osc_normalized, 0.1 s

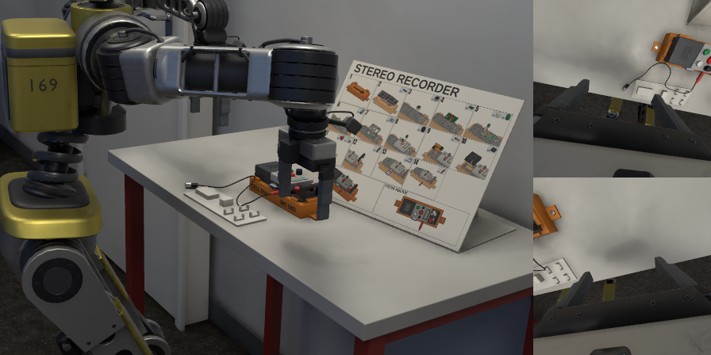R 351 -200 98, 0 0 -100, 21 -98 0, 110. L 292 200 152, 0 0 -100, 24 -97 0, 110. Base. Camera -181 -1461 615, 32 89 -33, 94 -33 4

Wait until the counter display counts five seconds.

done
